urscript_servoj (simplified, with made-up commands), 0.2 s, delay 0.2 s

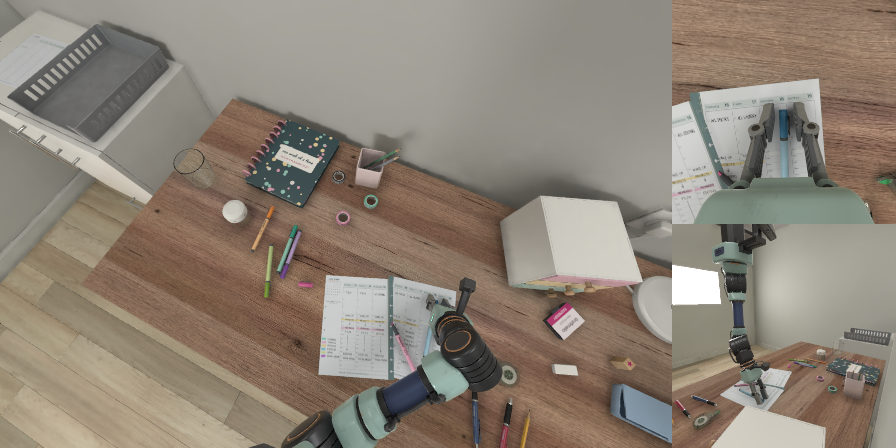R joints 33 5 106 18 -89 -38, 414 -179 770, 47 7 -88, 15 -99 0, 24. Torso joints 289. Base. Camera 250 25 1465, 33 16 -93, 44 -90 0
servoj([0.5689, 0.0824, 1.8549, 0.3155, -1.5521, -0.6610])
rq_move(190)
set_torso([0.289])
set_base([0.000, 0.000, 0.0000])

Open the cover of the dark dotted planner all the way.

servoj([0.5733, 0.1202, 1.8917, 0.3329, -1.6309, -0.6315])
